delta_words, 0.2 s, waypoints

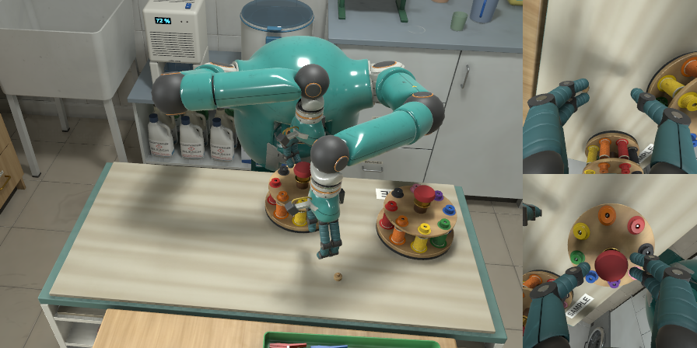R 109 781 924, 0 100 0, -63 0 78, 56, tips 0 -37 145, 12 36 146, -12 36 146. L 132 831 746, 0 100 0, -30 0 96, 60, tips 0 39 145, 12 -38 146, -12 -38 146. Base. Camera 920, 1 65 76, 100 -1 0

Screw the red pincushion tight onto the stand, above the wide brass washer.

R down 1 ccw 27 open 1t500500500i500499500m500499500 L left 1 away 1 tipaway 0 open 1t500500500i500500500m500500500 B500500500
